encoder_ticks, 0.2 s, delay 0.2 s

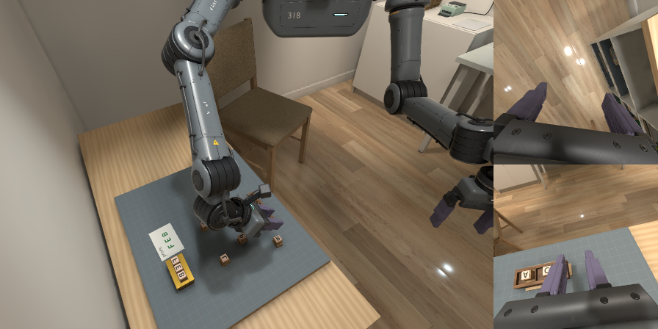R joints 79 20 -126 47 -40 64 -163, 544 -148 91, -35 65 -68, 88 47 0, 33. L joints 29 2 2 79 25 -106 146, 593 287 134, 8 -10 -99, -13 -99 9, 94. Torso joints 614. Base. Camera 972 -208 710, -71 -1 -70, 0 100 -2
2950,2277,615,2578,1592,2781,191,33,2382,2071,2070,2948,2337,845,3706,94,614,0,0,2048

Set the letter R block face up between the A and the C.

2913,2181,561,2419,1642,2845,232,33,2382,2070,2071,2948,2337,845,3706,94,615,0,0,2048
